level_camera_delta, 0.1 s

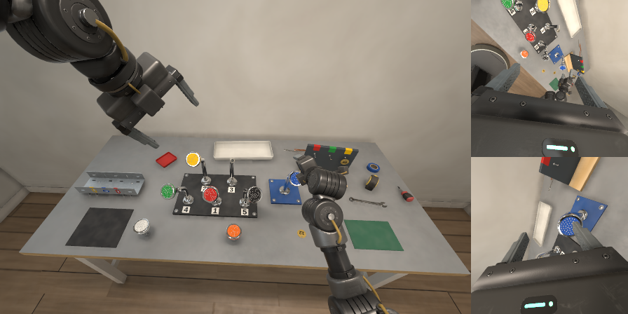R 248 533 479, 4 60 80, 47 70 -54, 87. L -130 226 335, 29 87 40, 67 -48 56, 110. Base. Head 3 45. Camera 837, 0 70 71, 100 0 0

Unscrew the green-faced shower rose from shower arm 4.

R500500500 L459556539498474472500 B500500500
